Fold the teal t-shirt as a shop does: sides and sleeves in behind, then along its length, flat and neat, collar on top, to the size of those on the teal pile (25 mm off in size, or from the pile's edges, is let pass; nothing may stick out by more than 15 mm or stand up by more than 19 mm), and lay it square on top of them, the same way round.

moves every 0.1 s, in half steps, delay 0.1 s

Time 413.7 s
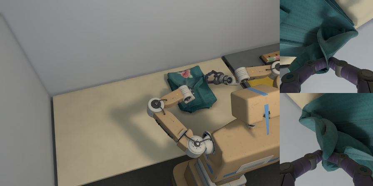C553 R616809514453559566455548425000t500489644i500505642e701750474 L575814493511561578413467537000t500509644i500496642e517761418

R518526466501492488500 L502524463498518520500i500530479
R520526468502492486500 L502524465498516520500
R519526470504492487500 L501520467499514518500
R519524470504490487500 L503520470499516518500
R520524468504490487500 L502520471499516518500
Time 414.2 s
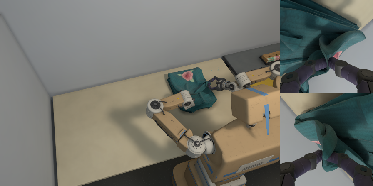C553 R621818506455563564467555423000t500489644i500505642e701751475 L575821484511564576428453550000t500509644i500496642e516763417

R519524470504492487500 L502518471499514518500
R517524470503492488500e492500500 L502518471499514518500
R516520473503492488500 L503516476499514516500
R518520474504492487500 L502514478499514516500
R516520473504492487500 L502512478500514515500
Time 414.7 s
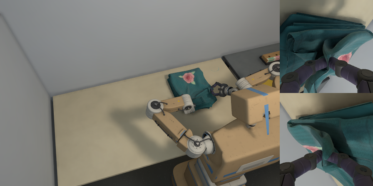C553 R626824499457565563480561423000t500489644i500505642e698752475 L575826478511566574444443560000t500509644i500496642e517764417

R516520475504490487500 L502512478500512515500
R513518477506490487500 L502512480500512515500e503500503
R515516477506490487500 L501510482500512513500e501500498
R513514479503492488500 L501510484500510513500e501504502
R513514479503492488500 L501508484500510513500e502506501
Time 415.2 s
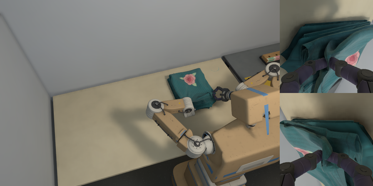C553 R630830493460567562494566425000t500489644i500505642e695753475 L575831473511568573459436565000t500509644i500496642e517764418

R512512481505494491500 L502506486501508511500e503504503
R508508488502496494500 L503504490500504506500
R504500495
hold
hold
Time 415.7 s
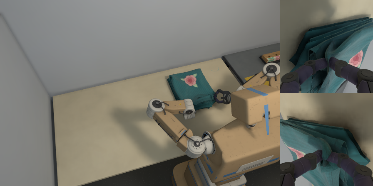C553 R632833490461568562501567426000t500489644i500505642e693753475 L576832471510568573467434567000t500509644i500496642e518764419

hold
R501498496502500501500
hold
L502498499
hold
hold
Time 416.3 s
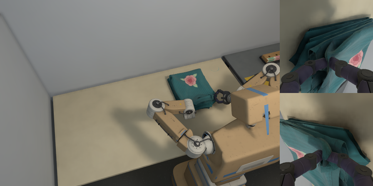C553 R632833490461568562501568426000t500489644i500505642e692753475 L576832471510568573467434567000t500509644i500496642e518764419

hold
hold
R501500496501498496500 L501500496501504504500
R504506495504494495500 L501504496502506507500
R504510495504490493500 L500510494502508509500
R504510493507490492500 L502512494501510511500
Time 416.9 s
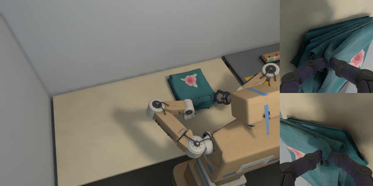C553 R632835490461568562507569428000t500489644i500505642e692755475 L575834471510568573472432568000t500509644i500496642e518766419

R504508493507492492500 L502510494501510511500
R502508494504492493500t500524487i500471482 L500506494502508509500t500479488i500528482
R502502494t500522488i500473484 Lt500482491i500524486
R504496495t500521489i500474485 L504496495t500483492i500522488
R502492494t500516492i500482490 L504492495t500488495i500515493
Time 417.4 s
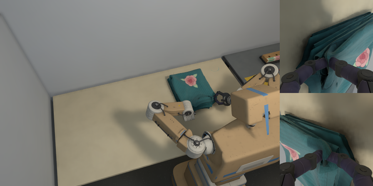C553 R633836489461568562514571431000t500489644i500505642e692756475 L575836470510568573480430568000t500509644i500495643e517768418

R502492494t500502499i500499500 L504492495t500501500i500499500
R502492494t500493502i500512504 L504492495t500509502i500488503
R502492494t500491502i500515504 L504492495t500509502i500487503
R502492494t500488501i500518503 L501492496t500513502i500483503
R502492494t500494500i500509501 L502492494t500506500i500491501
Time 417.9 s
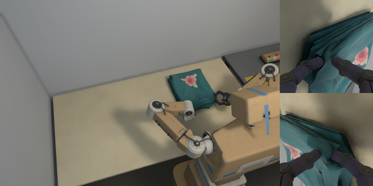C553 R633835489461568562514571431022t500480646i500518646e691754475 L576835470510568573480430568020t500519646i500483646e518766419

R503492490499500498500t500497500i500505500e495486496 L503490490498502501500t500504499i500495500
R506490487t500499500e493478494 L503490488t500502500i500497500
R506488485497498497500e500476494 L502488486497502503500t500502500i500498500
R507488483497496495500t500498500i500502500e504480495 L501486482494504505500t500502500i500497500
R509484484496496493500e506484495 L501484482493504504500i500498500
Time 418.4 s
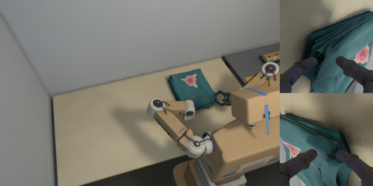C553 R634833486461570560517569430031t500476646i500523646e689749473 L576833467510570570483431571031t500524646i500476647e519762419

R509482482496498493500t500497500i500503500 L501482482493502504500t500503500i500497500
R508480486493498494500 L499480483493504504500i500498500e503464497
R509480490493496494500t500495500i500505500 L498478487492504506500t500505500i500495500e500464492
R508476494496494493500 L496474493492504506500i500496500e501462490
R507474496496492491500t500495500i500506500 L495472494491502508500t500505500i500494500e506464493
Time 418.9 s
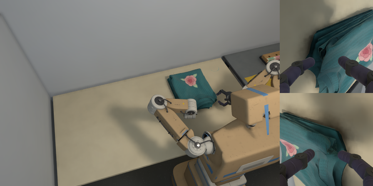C553 R636828483464575555524565427041t500471646i500528647e693743472 L575828463509575565488436576041t500529646i500471647e520752418

R508470500496492491500t500496500 L493468496491500508500t500505500i500495500e509454490
R510468501496492491500t500495500i500505500 L495466496491500508500t500505500i500495500e510446486
R510466501496490491500t500494500i500506500 L495464496491502510500t500506500i500494500
R510464503495490490500t500495500 L493464496491502510500t500505500i500494500
R511468505495490490500t500494500i500507500 L492466498491502508500t500507500i500493500
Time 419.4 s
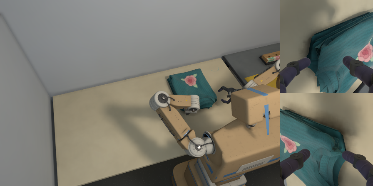C553 R639820484467580549536559428056t500463646i500536647e703737469 L572819462504581559494441581057t500537646i500464647e523740415

R511468505496492491500t500495500 L490468499494500507500
R513472506498496493500t500492500i500509500 L488474499494498505500t500508500i500491500e502476486
R512474508497500495500t500495500i500505500 L487476500495496503500t500505500i500494500e501476484
R512478510497504495500t500491500i500510500 L486478504495496503500t500509500i500490500
R513478512497506497500t500495500i500505500 L485478508498496501500t500505500i500495500
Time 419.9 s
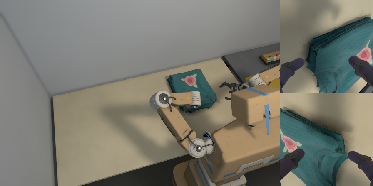C553 R642814486471584546541554427075t500454646i500545647e709734467 L569813463499584554495446584077t500547646i500454647e523733411

R510478515499504498500t500490500i500510500 L482480511498496501500t500509500i500491500
R511480518499504498500t500495500i500505500 L481482515498496501500t500505500i500495500
R511484520499504498500t500491500i500510500 L481484515498496501500t500509500i500491500
R509484519499504498500t500497500i500504500 L481484515498496501500t500503500i500496500
R509486519499504498500t500492500i500509500 L481486515498496501500t500508500i500492500
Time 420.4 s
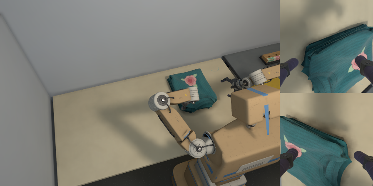C553 R645809492475585545540552424098t500442646i500557647e712733466 L564809467497585552493448585099t500558646i500443647e521733408

R509486519499504498500t500497500i500503500 L481488515t500503500i500496500
R510488517t500493500i500507500 L483490514498498501500t500507500i500493500
R508490515501502498500t500496500i500504500 L486492511t500504500
R507492512t500494500i500506500 L489494509500498500500t500506500i500494500
R505494510498502499500 L489494509500496500500t500503500
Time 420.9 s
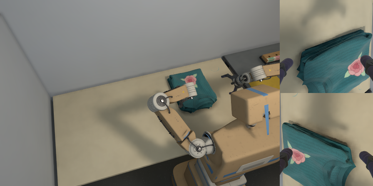C553 R647807497477586545539551423114t500434646i500565647e714732465 L559807471495587550491450586115t500566646i500434647e520733408

R503496505
hold
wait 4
R501496498
R498496499
hold
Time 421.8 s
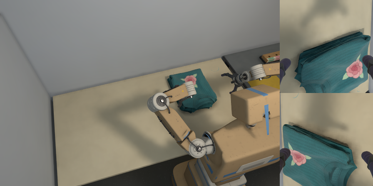C553 R647807498477587545538550422119t500432646i500567647e714733465 L558807472495587550490450586119t500568646i500432647e520733408

hold
hold
R492498506502500501500t500503501i500497501 L502498509502502501500t500496501i500503501
R483498514504498501500t500511502i500485503 L504498522504502499500t500489502i500514503
R477498520505498504500t500505499i500496499e486502506 L504498530504502499500t500495500i500503500
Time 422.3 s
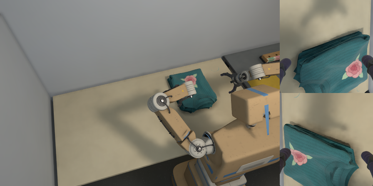C553 R645807500477586545539551423111t500436647i500563648e712733466 L559807475495586551491449585111t500564647i500436648e520734409

R474498524505496506500t500507499i500494499 L504498535506504500500t500493499i500506498
R470498525505496506500t500502500i500496500 L505500539509504498500t500500499i500502500
R467500528507496506500t500513501i500480501 L507500542509504498500t500490501i500518501
R466502532508496507500t500505499i500498499 L506500543509504496500t500496499i500506499
R463502533508496509500t500507498i500496498 L505502547511504497500t500499500i500502499
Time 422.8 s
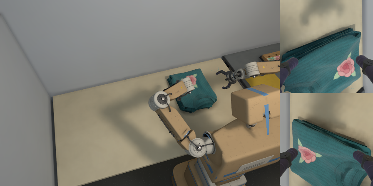C553 R636807508471583549539556427082t500449647i500547648e708735468 L560807486498583556493444582086t500553647i500451648e522737413

R463502535508494509500t500504499i500500498 L506504552511504497500t500488500i500515499
R462504537508494509500t500507500i500492499 L507504554511504497500t500494500i500507499e511516518
R462508537508494509500t500508500i500489500 L508506552511506497500t500492499i500509499
R464508537510494509500t500509500i500490500 L506506552513506498500t500494499i500506499
R464508537510494509500t500507500i500488500 L503508553513506498500t500493500i500510500
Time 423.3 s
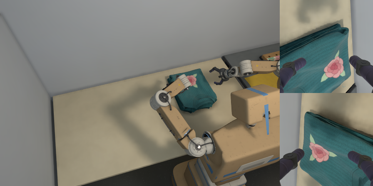C553 R626810518463577552538564433066t500458646i500540647e703742471 L561810501503577564495436577068t500544646i500460647e524743417

R464510537510494509500t500508500i500488500 L503508553513506498500t500494500i500512500
R466512538509492511500t500511500i500488500 L504510551513506498500t500489500i500512500
R468512539509492511500t500512500i500488500e487526509 L502512549514506496500t500488500i500512500
R470512539510494509500t500512500i500488500e483528508 L502514549514506496500t500488500i500513500
R473514536510494509500t500512500i500488500e485534510 L501516546513506498500t500488500i500512500
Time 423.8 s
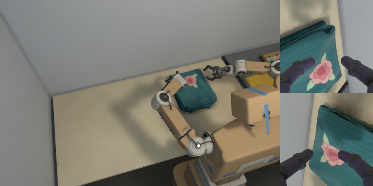C553 R616813530454569555537572441033t500474646i500523647e699749474 L562813516509569571498428570035t500529646i500477647e526750422

R475516534509494511500t500512500i500488500 L502516544513506498500t500487500i500512500
R477518535508494509500t500511500i500495500 L502516542511504497500t500487500i500506500
R477522535505496506500t500505500i500495500 L500524542507502498500t500495499i500504498
R479528536t500502499i500497499 L498530543t500491496i500515494
R483534530t500507497i500486495 L500534535t500496500i500503500
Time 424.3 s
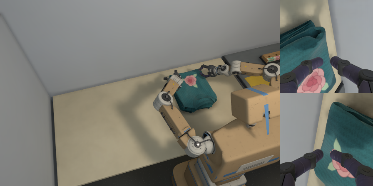C553 R609820540448564556535576445009t500487646i500512647e693757476 L562820529512564576499424565007t500513645i500490645e531759427

R487536523t500501500i500499500 L501534525t500492497i500510496
R492536512t500506498i500491496 L500534513t500485493i500519489
R498534501t500497501i500504502 L501536502t500501501i500496502
R501532496t500504499i500494498 L502532499
R501530496t500508496i500487494 L501528496
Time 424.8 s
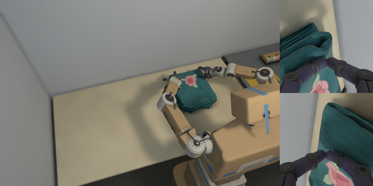C553 R607830544448564556535576446000t500490645i500506645e689765476 L562830534512564576499424565000t500510645i500493645e535767430

R501526498t500510496i500485493 L499526496t500501501
R501522498t500498502i500507503 L499522498
R501512496i500509504 L501512498
Rt500498501i500510503 L501502496
R503500497i500509503 Li500498500
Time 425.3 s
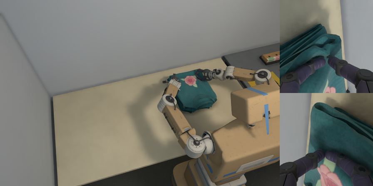C553 R607835544448564557534577446000t500490646i500507646e688768476 L562835533512564576498424565003t500511646i500491646e535770430

Ri500509503
R503498497i500509503 L501496498
R501490496 L501488498i500497501
R501480496i500509502 L501476496
R503470497i500508502 L501466496
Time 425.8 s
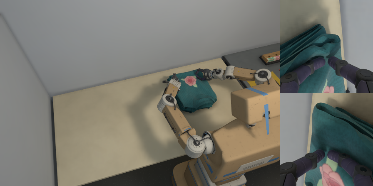C553 R607833544448564557534577446005t500489646i500511647e688767476 L562833534512564576498424565005t500511646i500490646e535769430

R503460497i500506501 L501460496i500499501
R504456495i500503500 L500456494i500501500
R506454493i500497499 L498454491
R514454489i500494498 L494454486
R518456487 L494456479
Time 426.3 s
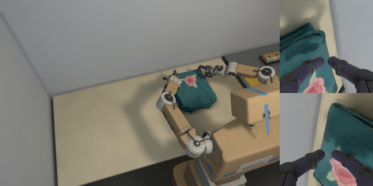C553 R608822543448564557534577446008t500489646i500514647e691760476 L561822532512564576498423564005t500511646i500489647e532762428

R522460483i500496499 L491460474
R522464483e520474497 L489466474e482472482
R521472485 L490472476e485482487
R517478486 L494478479e487490488
R510486493 L496486486e495492494
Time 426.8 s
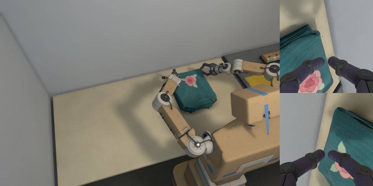C553 R614814540448563557534577446004t500489646i500510646e698754475 L558814526512564576498423564005t500511646i500490647e526755423

hold
hold
hold
R492500512502500501500 L500502515502500501500
R483504528 L499506531
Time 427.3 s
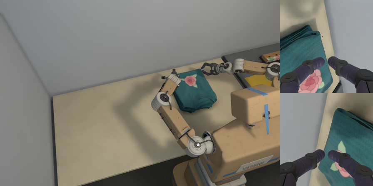C553 R613814541448563557534577446004t500489646i500510646e698754475 L558814527512563576499423564005t500511646i500490647e527755424

R476512541504500501500 L500514544504498499500
R473516544505502504500 L499518548506496500500
R473526544505502504500 L499526548506496500500
R476530541505502504500 L498530543506496500500
R481536530505502504500 L499536531508494502500
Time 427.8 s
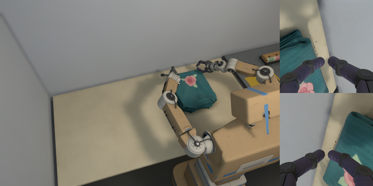C553 R606820553447561559532579448004t500489646i500510646e684763475 L557821541511561579497421561004t500511646i500490647e538764431

R489538518506502502500 L499538516508494502500
R496540507506502502500 L500540506
R500540500 L500538500
R501538496 L501536496
R502530494 L502528494
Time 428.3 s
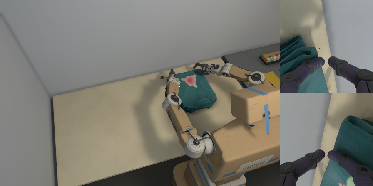C553 R604832556447558561531581450004t500489646i500510646e678773473 L557832544508558581496419559004t500511646i500490647e543773433

R504516495 L500516494
R504500495 L502500494
R503476497 L502476494
R502456494i500502501 L502454494
R498452487i500502501 L512450487
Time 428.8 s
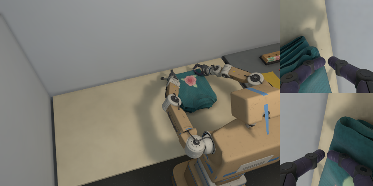C553 R604830556447558561531581450003t500489646i500509646e679772474 L557830543508558581496419559004t500511646i500491646e542772433

R492462477 L528462475500502500500
R482476463 L545478461500506500500
R476492453 L558492452500508500500
R479510458 L552510457
R484528468 L539528468498504499500
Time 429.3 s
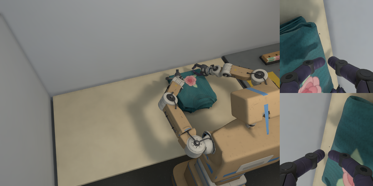C553 R599826548447558562530581450004t500489646i500510647e681767474 L569826534511558581498419558004t500511646i500490646e536766430

R490542483 L522542481
R498542493 L509542492
R501526496 L503526497
R503504497 L501504496
R501478496i500502500 L499476496
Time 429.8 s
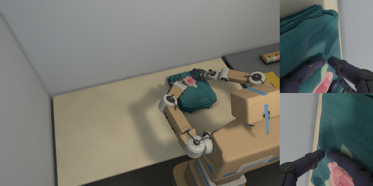C553 R598834546447558561531581450002t500489646i500508646e680772474 L572834532512558580499419559003t500511646i500491646e536771431

R502456494 L499456496e500472500
R510454486500502500500e510464503 L500454487
R520462475500504500500 L499462475500498500500
R531476459498508499500 L495476459498494499500
R539490451498510499500 L492490450498494499500
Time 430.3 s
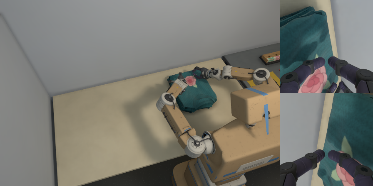C553 R601825541449559563529581448004t500489646i500510646e686763475 L571825527510559580497420559004t500511646i500490646e532763428

R536510454498510499500 L493510454498494499500
R528528462498508499500 L494528463
R517542478 L496544478
R505542491 L500544494
R502528499 L501528498
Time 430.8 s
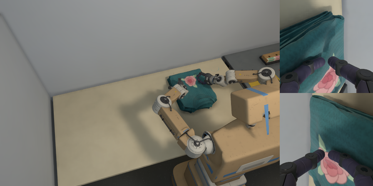C553 R607833533452559565526580446004t500489646i500510646e691766476 L569833520508559580495420560004t500511646i500490646e528767426

R501504498 L501504496
R501480496 L501476496
R501458496i500502501 L501456498
R506444493 L498446491e497464497
R514444489 L496442484
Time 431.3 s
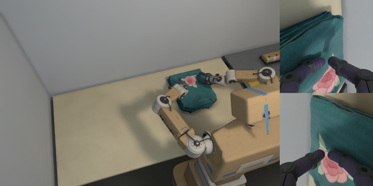C553 R608828533452559565526580446004t500489646i500510646e693763476 L569827519508559580496420560004t500511646i500490646e527763425

R519444485 L494444477
R522450483 L493450475
R519462485 L492464477
R514476487 L495476482
R507488492 L497486489
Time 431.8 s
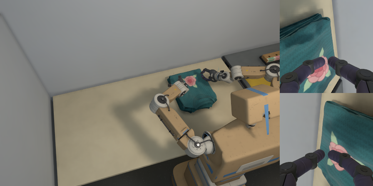C553 R613817529452559565526580446004t500489646i500510647e699756476 L567817514508559580496420560004t500511646i500490646e522756421

R503494497
hold
hold
R492498514 L500500515
R482500534500498500500 L499504531
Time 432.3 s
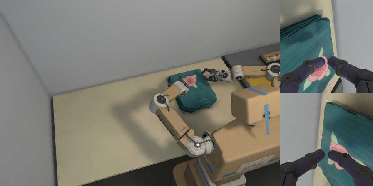C553 R612816531452559565526580446004t500489646i500510647e698756476 L567816515508559580496420560004t500511646i500490646e523756421

R473508548500496500500 L498512541
R470512554500496500500e452520499 L497516545
R470520552502494501500 L497522545
R473526548502494501500 L498526541
R481532538502494501500 L500532529
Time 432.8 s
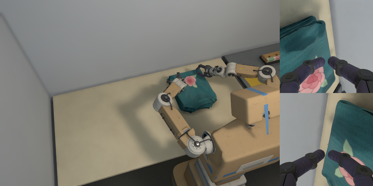C553 R604822545450560562529580447004t500489646i500510647e687762475 L566822527509560580496420560004t500511646i500490646e530761427

R486536525 L499536516
R495540511502498501500 L500538506
R498542501500498500500 L502538501
R501538496 L501534496
R501532496 L499526496
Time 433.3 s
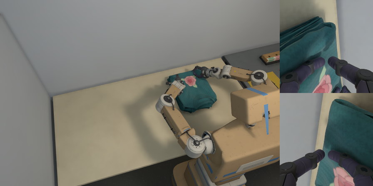C553 R602833549448560561531579448004t500489646i500510647e681771474 L566833530509560580496420560004t500511646i500490646e533769429

R501518496 L501514496
hold
L501500498
R501498498i500505501 L500496500i500497501
R501478498i500506502 L501476498
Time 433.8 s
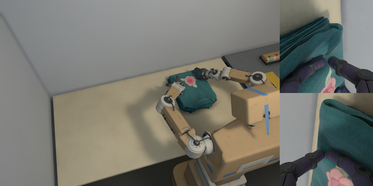C553 R602835549448560561531580448001t500489646i500506645e681772474 L566835530508560580496420560002t500511646i500492646e533770429

R504458495 L502454494
R516454475500502500500i500505502 L507450477500498500500i500497501e491462495
R526460453i500502500 L514460458498498499500i500499500
R533472443498504499500i500499500e546466507 L520474447496498501500i500501500
R536482440496506499500e540472505 L518484445496496501500
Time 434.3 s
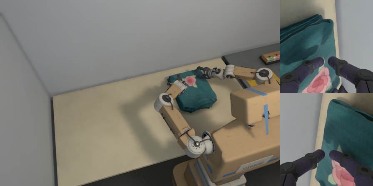C553 R607826541450560562530579447006t500489646i500512647e691763476 L568825522507561579495421561005t500511646i500489647e529762426

R536494440496504499500e539480501 L518496445
R536504440497504497500 L518504445496498499500
R537516438495506496500 L521516442494498498500
R534530439 L521530444
R524542459 L513542464498498501500
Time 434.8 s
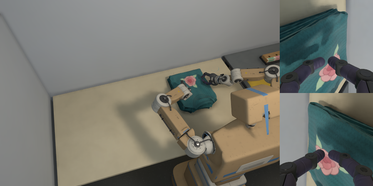C553 R616829525453563562529577443005t500489646i500511647e701761476 L574829507506563578493423563004t500511646i500490647e526761424

R509544484498502499500 L504544487
R503528497 L501528498
R501506498 L501504498
R501478498i500503500 L501476496
R501458496 L499456496i500498500
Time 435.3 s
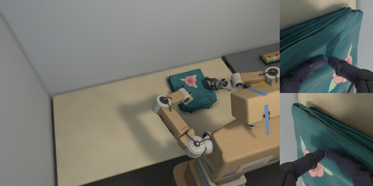C553 R617834523454564562528577442002t500489646i500508646e701764477 L574833506505563577493423564003t500511646i500491647e526764425

R506454487 L500454487498500499500
R510462472498502499500 L499462475496498499500i500499500
R518476453495504496500 L496476455496496499500
R523490442495504496500e501478496 L494490442494496498500
R521510448495504496500 L495510446494496500500
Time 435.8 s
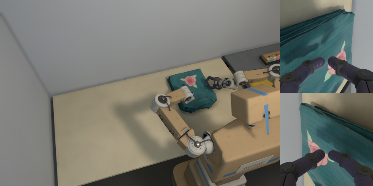C553 R621826514456566561528575440005t500489646i500511646e703757476 L573826497505566575491425566004t500511646i500490647e523758422

R518528459 L495530459
R511542478496502499500 L498544479
R505544491 L500542492498498499500
R501528496 L501526496e503516505
Le501504502
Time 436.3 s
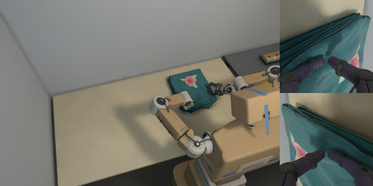C553 R624836509458568560528573438002t500489646i500508645e703762476 L572836492503568574490427567003t500511646i500491646e523763422

hold
Ri500503502
hold
Ri500504502 Li500497501
R501496498i500505502
R501490498 L500490500
R501482498i500506502 L500482500t500501500i500496501
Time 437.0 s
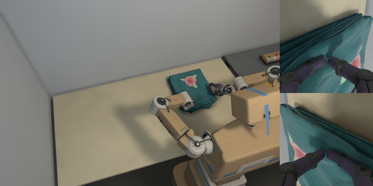C553 R624835509458568560528573438002t500489646i500508646e703761476 L572835492503568574490427568003t500511646i500492646e523762422

R499474498 L502474499i500496501
R501468498t500499500i500505501 L501470496i500496501
R501464498i500502500 L501466496i500499500
R501462498t500494500i500504499 L501464498t500505500i500496500
R503464497499502496500 L499462496497500503500
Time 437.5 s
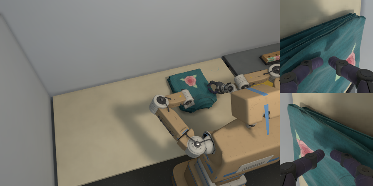C553 R624828509457568560528573438009t500488646i500514648e703756476 L572829492503567574490427567008t500512646i500487647e523758422

R508462494496504493500t500494500i500503499 L496462493493498504500t500505500i500496500
R516462488493504490500t500492500i500507500 L494462486490496505500t500508500i500492500
R525462485493504488500t500494500i500505500 L488460478488496507500t500505500i500495500
R532462482493504488500t500489500i500511500 L481462472488494507500t500511500i500488500e507456490
R537464482493504488500t500495500i500506500 L478466469486494506500t500504500i500495500
